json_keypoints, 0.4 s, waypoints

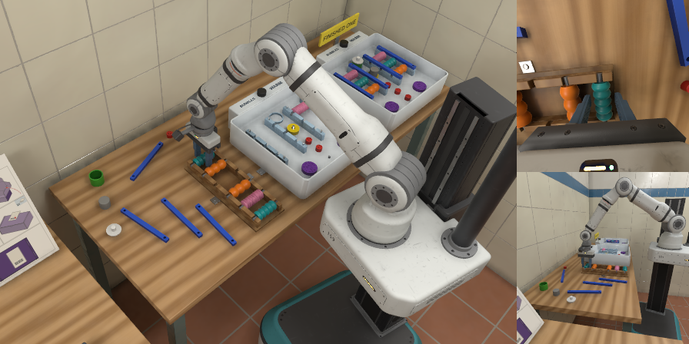R 293 -529 33, 0 1 -100, 22 -98 -1, 44. Base. Camera 796 485 1255, -38 -54 -75, -85 51 7
{"arm": {"points": [292.5, -529.9, 153.2, 285.8, -498.0, 33.5, 299.6, -560.2, 33.0]}, "base": [0.0, 0.0, 0.000]}

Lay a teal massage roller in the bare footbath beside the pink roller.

{"arm": {"points": [292.4, -529.9, 153.6, 290.2, -517.7, 33.6, 295.3, -540.8, 33.5]}, "base": [0.6, 0.0, 0.000]}
